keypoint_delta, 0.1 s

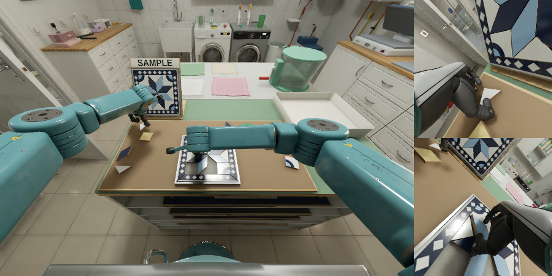R -40 474 343, -2 100 -1, 0 1 100, 17, tips 17 25 107, 18 70 107, 6 45 63. L -333 484 517, 0 100 0, 91 0 -41, 25, tips 16 -19 106, 16 -74 107, 6 -44 73. Base. Head 0 49. Camera 510, 0 75 66, 100 0 0

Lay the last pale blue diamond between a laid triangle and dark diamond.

R500504500500500515500500485t501510496i501490496m500500500 L500505500496500502504500498t501499500i500501501m500500501 B500500500 E499500
